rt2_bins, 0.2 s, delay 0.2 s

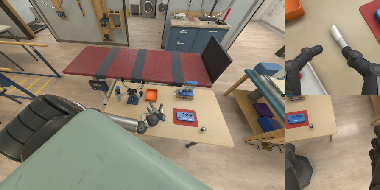R 365 -495 1317, 66 16 -73, 30 -95 7, 126, tips 0 -75 145, 23 74 147, 0 74 147, -23 74 147. L 489 107 872, 68 1 -73, -6 -100 -7, 32, tips 0 25 145, 23 -102 129, 0 -24 147, -23 -102 129. Base. Head 32 53. Camera 116 38 1592, 50 32 -80, 53 -85 0

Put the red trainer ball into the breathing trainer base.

0 128 128 128 128 128 128 0 128 128 128 128 128 128 128 128 128 128 128 128 113 151 120 129 128 140 191 128 128 128 128 128 128 128 128 128 128 128 128 128 128 128 128 128
